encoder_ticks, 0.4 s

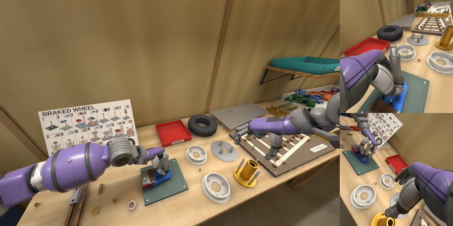R joints 69 82 -37 122 95 -64 -8, 421 -269 1069, 1 -1 -100, 72 70 0, 74, tips 15 2 124, 24 91 125, 6 91 125, -10 40 66. L joints 74 48 -75 113 57 -42 48, 446 28 901, -20 -41 -89, -90 43 1, 15, tips 16 -25 125, 15 -66 125, 7 -45 64, -10 -42 58. Torso joints 464. Base. Head 1 33. Camera 160 2 1372, 84 2 -54, 2 -100 0
2831,2984,1624,3436,3129,1318,1959,74,15,2,124,24,91,125,6,91,125,-10,40,66,2892,2597,1199,3330,2700,1566,2594,15,16,-25,125,15,-66,125,7,-45,64,-10,-42,58,464,0,0,2048,2061,2421

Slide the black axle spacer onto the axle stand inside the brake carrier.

2831,2984,1624,3436,3129,1317,1959,75,15,2,124,24,91,125,6,91,125,-10,40,66,2859,2582,1190,3292,2680,1600,2579,0,16,-33,123,16,-59,124,7,-45,65,-10,-42,58,464,0,0,2048,2062,2420
